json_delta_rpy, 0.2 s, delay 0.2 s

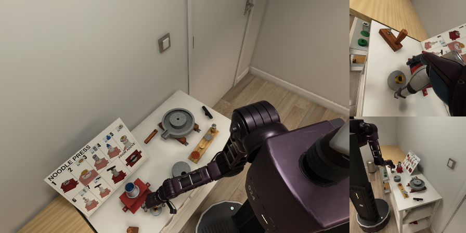R 410 -200 57, 0 1 -100, 99 -11 0, 74, tips 12 -4 104, 20 83 105, 5 82 105, -8 34 55, -18 33 50. Base. Camera 315 74 1097, -11 -59 -80, -96 27 -7

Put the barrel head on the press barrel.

{"arm": {"position": {"x": 0.2, "y": -1.7, "z": -13.6}, "grip": 0.91}}
